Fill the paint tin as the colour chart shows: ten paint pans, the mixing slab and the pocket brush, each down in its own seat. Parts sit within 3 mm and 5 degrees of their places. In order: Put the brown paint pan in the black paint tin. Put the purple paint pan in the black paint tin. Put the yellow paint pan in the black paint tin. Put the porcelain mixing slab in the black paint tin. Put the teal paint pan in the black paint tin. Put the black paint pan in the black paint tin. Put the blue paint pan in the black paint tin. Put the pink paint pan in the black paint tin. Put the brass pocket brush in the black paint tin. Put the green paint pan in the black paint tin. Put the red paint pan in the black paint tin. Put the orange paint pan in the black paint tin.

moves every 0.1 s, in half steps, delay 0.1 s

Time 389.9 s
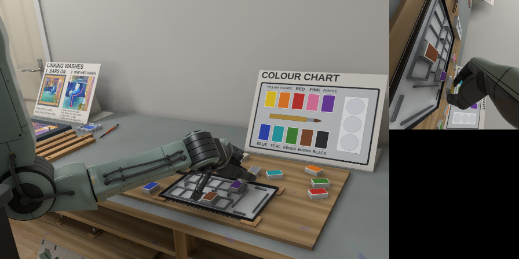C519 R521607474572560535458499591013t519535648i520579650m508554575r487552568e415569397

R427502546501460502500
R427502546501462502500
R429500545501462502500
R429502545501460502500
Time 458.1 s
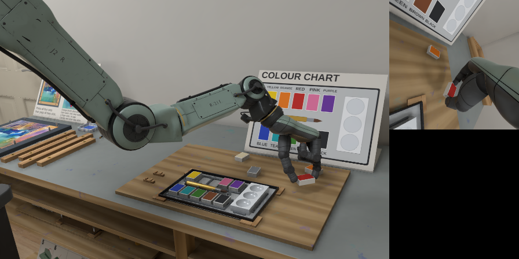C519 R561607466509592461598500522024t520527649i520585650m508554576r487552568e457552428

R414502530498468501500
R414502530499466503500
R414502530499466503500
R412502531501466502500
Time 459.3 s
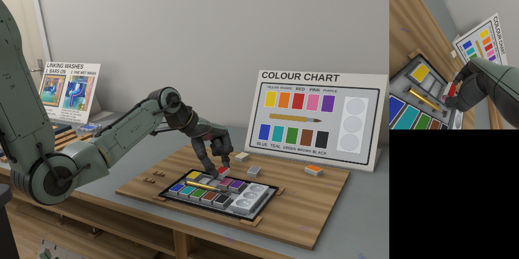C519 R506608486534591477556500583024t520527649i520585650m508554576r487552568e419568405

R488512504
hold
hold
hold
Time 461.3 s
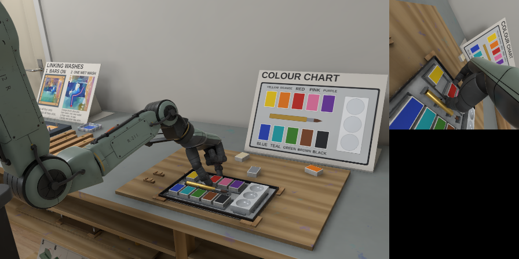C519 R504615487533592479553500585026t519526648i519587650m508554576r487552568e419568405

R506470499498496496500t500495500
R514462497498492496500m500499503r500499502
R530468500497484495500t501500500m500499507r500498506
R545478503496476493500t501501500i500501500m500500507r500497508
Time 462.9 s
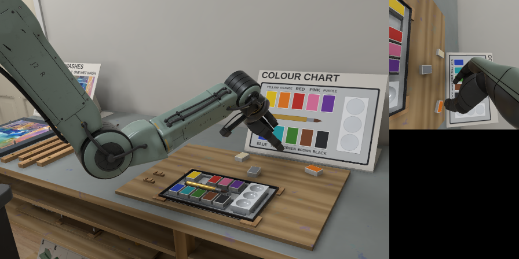C519 R552591492562577514476501597031t519522648i520590650m508552589r487548579e454557417

R572468503503466489500
R572468503504466491500
R569470502504468491500
R563472503504472491500
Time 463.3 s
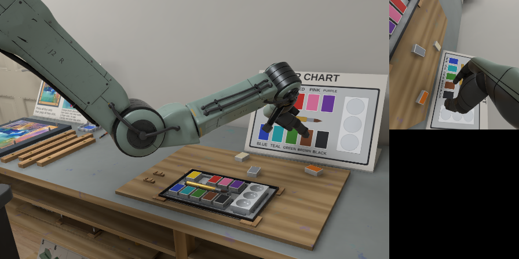C519 R568584493561572533453501588031t519522648i520590650m508552589r487548579e473545419

R548478501503478494500
R532482501503484496500
R515490499502492499500
hold
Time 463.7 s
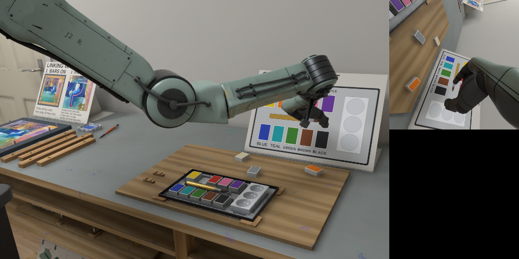C519 R577580494559568544440501580031t519522648i520590650m508552589r487548579e484535420

hold
hold
hold
R501508502e500508500
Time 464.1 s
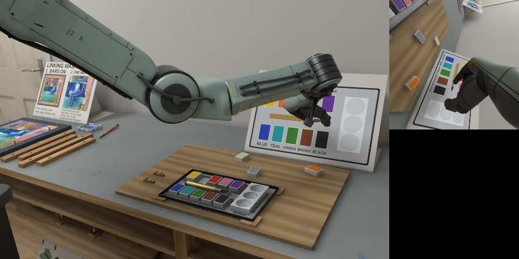C519 R577580494558568544439501580031t519522648i520590650m508553589r487548579e484535420

R500522500e500522500
R500534500e500536500
R500544500e500542500
R500554500e500542500
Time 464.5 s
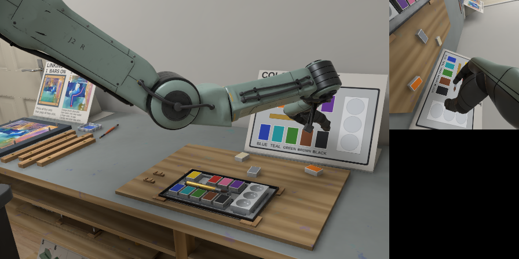C519 R577585494558568544440501580031t519522648i520590650m508552589r487548579e484542420

R500548500e500542500
R498542501e500542500
R498540501e500542500
R500544500e500542500
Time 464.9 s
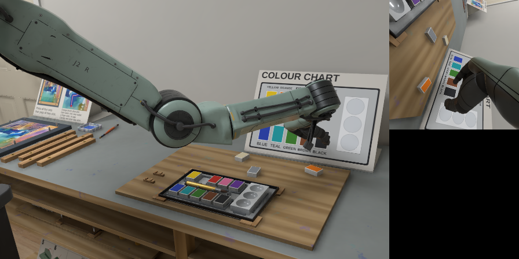C519 R577596494558568544440501580031t519522648i520590650m508552589r487548579e484551420

R500542500e500542500
R500540500e499542498
R500540500e500542500
R500538500e500544500
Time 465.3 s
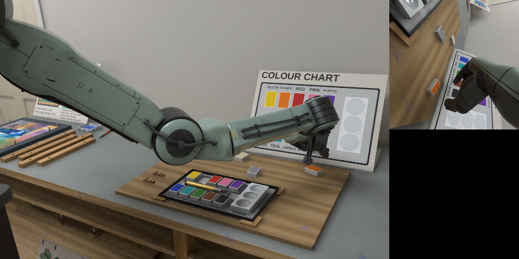C519 R577604494558568544440501580031t519522648i520590650m508552589r487548579e484558420

R500530500e499544498
R499516498e497528499
hold
hold
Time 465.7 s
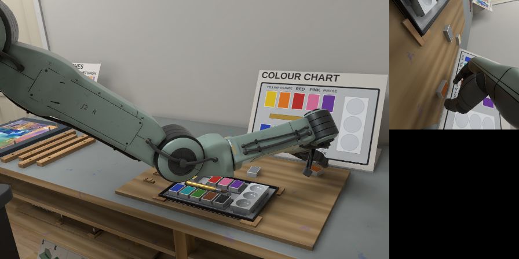C519 R577611494558568544440501580031t519522648i520590650m508553589r487548579e484566420

R498502501
hold
hold
R500516500i500501500
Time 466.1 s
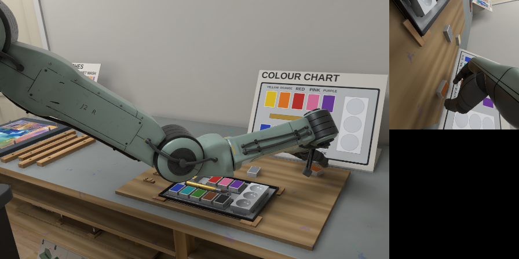C519 R577611494558568544440501580031t519522648i520590650m508552589r487548579e484566420

R500530500
R500530500
R500522500
hold
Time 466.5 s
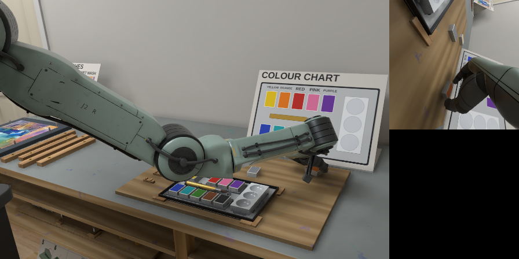C519 R577616494558568544440501580031t519522648i520591650m508553590r487548579e484566420

R497502499
hold
hold
Rt500501500i500499500
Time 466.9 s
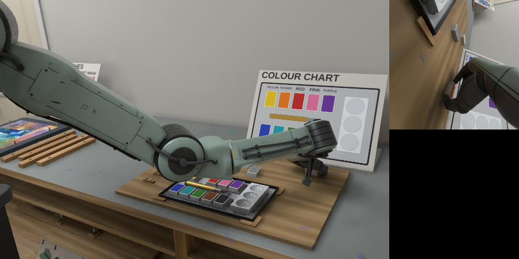C519 R577617494558568544440501580031t519522648i520591650m508553590r487548579e484566420

Rt500505500i500495500
Rt500508500i500492500
Rt500510500i501490500
Rt500502500i500498500m500500499
Rt501505499i501494499m500500497r500500497
Rt501508498i501491498m500500496r500500496
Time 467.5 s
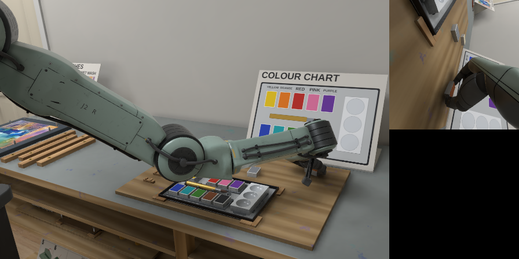C519 R577617494558568544440501580024t519527649i520586650m508553589r487548579e484566420

Ri501492498m500500496
Rt501511498i501489498m500500496r500500497
Rm500500496r500500497
Rm500500496r500500497
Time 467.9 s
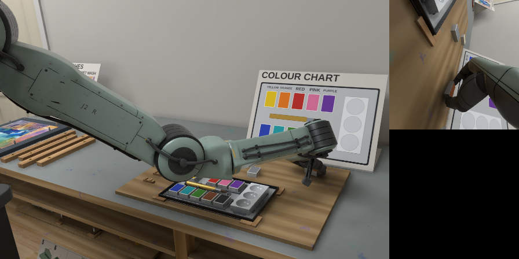C519 R577617494558568544440501580023t520527648i520585650m508553583r487549574e484566420

R500498500i501490498m500500496r500501497
R500488500m500500496r500501497
R498476501
R491466500499504498500t500511498m500501497r500501497
